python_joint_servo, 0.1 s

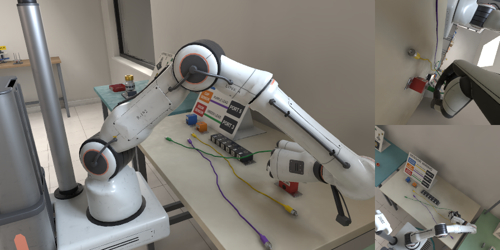R joints 42 42 88 2 135 90, 569 -146 86, 64 69 -33, -74 68 -2, 0, tips 25 52 155, 28 73 157, 9 62 100, -14 58 89, -30 56 80. Torso joints 464. Base. Camera -37 -744 529, 38 85 -35, 90 -43 -4
arm.servo_j([0.739, 0.732, 1.536, 0.030, 2.349, 1.566])
arm.gripper.move(0.000)
arm.move_thumb(0.025, 0.052, 0.155)
arm.move_index(0.028, 0.073, 0.157)
arm.move_middle(0.009, 0.062, 0.100)
arm.move_ring(-0.014, 0.058, 0.089)
arm.move_little(-0.030, 0.056, 0.080)
torso.move(0.464)
base.move(0.000, 0.000, 0.000)

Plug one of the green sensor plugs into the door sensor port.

arm.servo_j([0.737, 0.744, 1.536, 0.026, 2.338, 1.566])
arm.move_thumb(0.025, 0.059, 0.152)
arm.move_index(0.029, 0.063, 0.152)
arm.move_middle(0.009, 0.062, 0.099)
torso.move(0.463)
